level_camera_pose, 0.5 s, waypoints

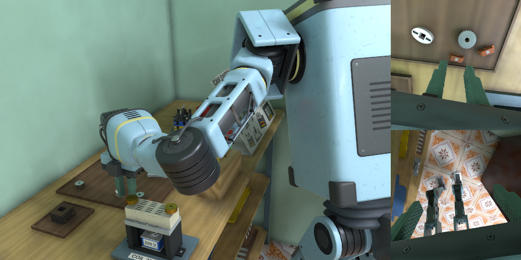R 497 271 1164, 0 100 0, 98 0 18, 110. L -211 525 796, -1 100 0, 88 0 -47, 27. Base. Camera 572, -2 39 92, 100 4 0
R624568541500600500598500518110 L447631449499600500588500453027 B500500500

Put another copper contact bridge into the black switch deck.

R624568541499600502598500518110 L447637450499600500588500452027 B499500500
